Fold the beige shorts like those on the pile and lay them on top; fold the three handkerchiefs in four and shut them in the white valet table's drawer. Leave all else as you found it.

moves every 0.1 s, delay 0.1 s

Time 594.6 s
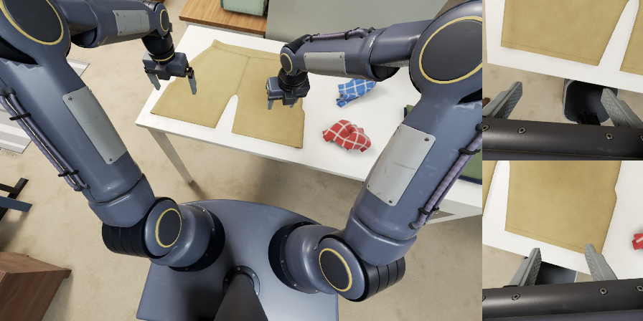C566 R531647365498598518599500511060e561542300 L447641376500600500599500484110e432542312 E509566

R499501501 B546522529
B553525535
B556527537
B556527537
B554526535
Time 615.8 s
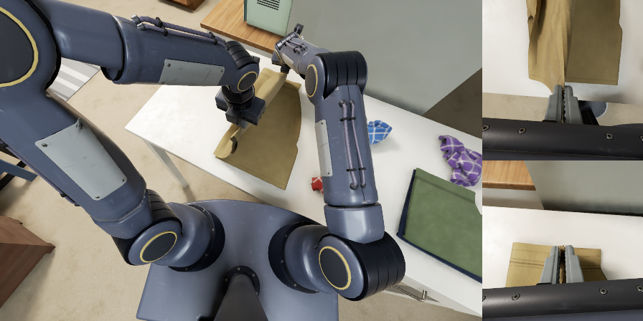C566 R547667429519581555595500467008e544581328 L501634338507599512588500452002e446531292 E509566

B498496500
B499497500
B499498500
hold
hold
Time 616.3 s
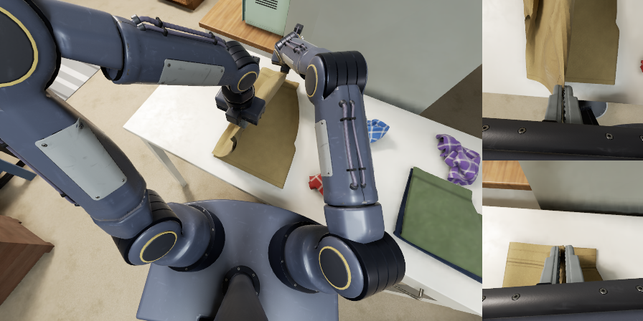C566 R547667429519581555595500467008e544581328 L501634338507599512588500452002e445531291 E509566

hold
hold
hold
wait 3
R503502498500499503500 L509507495
R506505497501497506500 L517515491
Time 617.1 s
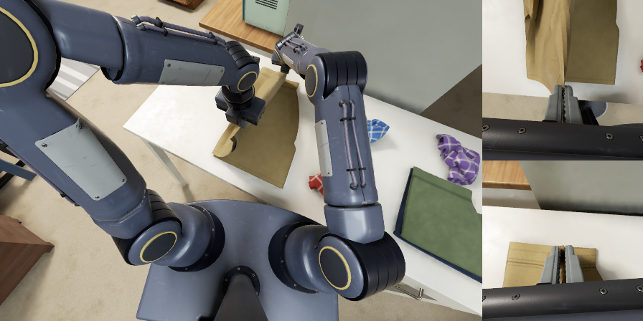C566 R547667429519581555595500468008e544581328 L501634338507599512588500452002e446531291 E509566

R508506497501496508500 L521519488
R506506497501497508500 L521518489
R505506497502497508500 L519519489
R505506497502496507500 L518519490
R505506497501497507500 L517520490
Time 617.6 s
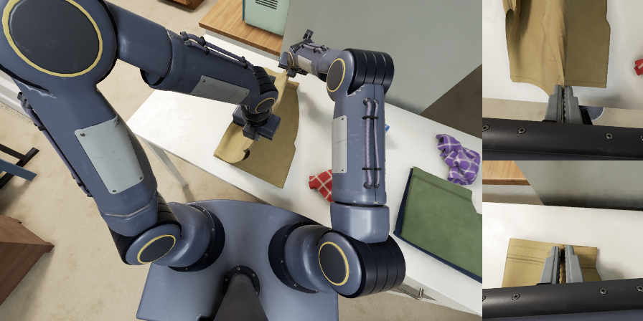C566 R550671428504582557595514473008e555580328 L511645332506599512588500452002e457532297 E509566

R505506497501497507500 L516521490
R504506497501497507500 L515522491
R504506497501498507500 L515521491
R503507497500498506500 L515522491
R503507497500498506500 L514523491
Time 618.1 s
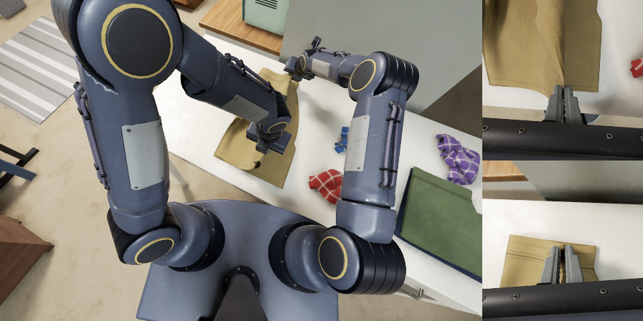C566 R553675427491581559594526478008e567583328 L520656328506599512588500452002e470536300 E509566

R503507497501498506500 L513525492
R503507498501499506500 L512525493
R502507498501499505500 L510525493
R502506498501499504500 L509524494
R502506497500499502500 L508525494
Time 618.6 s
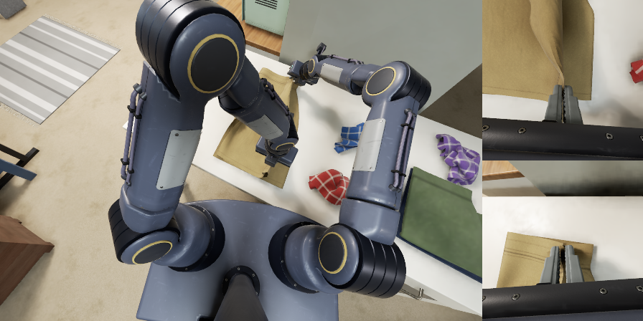C566 R554679426482579559591536481008e577589327 L526670324506599512588500452002e485543302 E509566

R502506497 L507526494
R502506498 L506527495
R501505498 L505526496
R500503499 L503516497
hold
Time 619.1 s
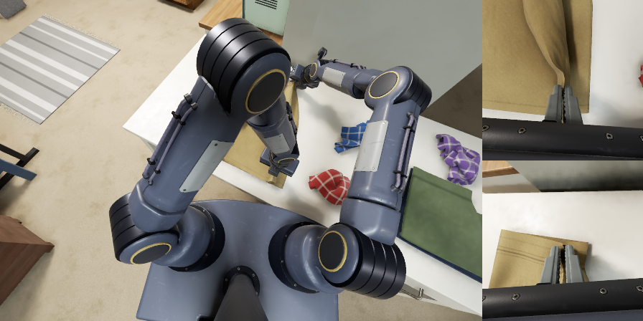C566 R556682425480578559591537481008e579592327 L530683322506599512588500452002e499552303 E509566

hold
hold
L499500500
R499499499
R498499499
hold
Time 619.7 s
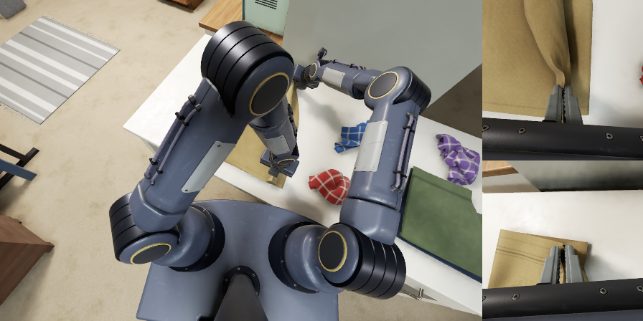C566 R556683425480578559591537481008e579592327 L530684322507599512588500452002e501553303 E509566

hold
hold
R501501497500500500506 L502501497500500500510
R504502496500500500517 L505503495500500500520
R506502496 L506504495
R506501496500500500519 L506502495501500500517
